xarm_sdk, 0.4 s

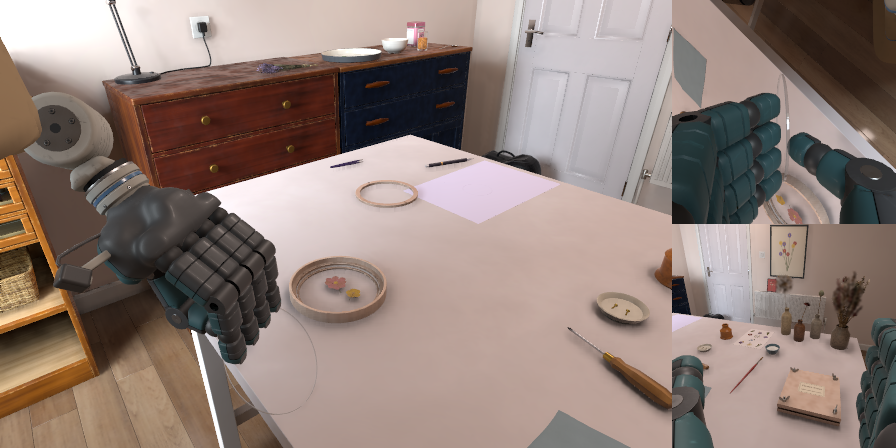R 688 -201 296, 50 86 -7, 87 -50 3, 156, tips 0 -96 181, 43 93 184, 14 93 184, -14 93 184, -43 93 184. L 168 264 88, 61 -10 -79, -77 14 -62, 5, tips 0 17 179, 43 -14 183, 14 -14 183, -14 -14 183, -43 -14 183. Camera 350 -106 422, -15 87 -47, 99 16 -4
right.set_servo_cartesian([687.8, -200.6, 295.8, 160.0, -85.7, 79.9])
right.set_gripper_position(850)
right.move_thumb(0.0, -95.8, 180.6)
right.move_index(42.7, 92.9, 183.7)
right.move_middle(14.2, 92.9, 183.7)
right.move_ring(-14.2, 92.9, 183.7)
right.move_little(-42.7, 92.9, 183.7)
left.set_servo_cartesian([168.3, 263.9, 88.4, -141.8, 0.3, -99.8])
left.set_gripper_position(29)
left.move_thumb(0.0, 17.3, 178.6)
left.move_index(42.7, -13.8, 182.7)
left.move_middle(14.2, -13.8, 182.7)
left.move_ring(-14.2, -13.8, 182.7)
left.move_little(-42.7, -13.8, 182.7)

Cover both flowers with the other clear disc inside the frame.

right.set_servo_cartesian([688.1, -200.4, 295.6, 159.2, -85.7, 80.7])
left.set_servo_cartesian([187.3, 261.8, 107.2, -141.6, 0.3, -99.8])
left.set_gripper_position(0)
left.move_thumb(0.0, 14.9, 178.6)
left.move_index(42.7, -11.4, 182.7)
left.move_middle(14.2, -11.4, 182.7)
left.move_ring(-14.2, -11.4, 182.7)
left.move_little(-42.7, -11.4, 182.7)
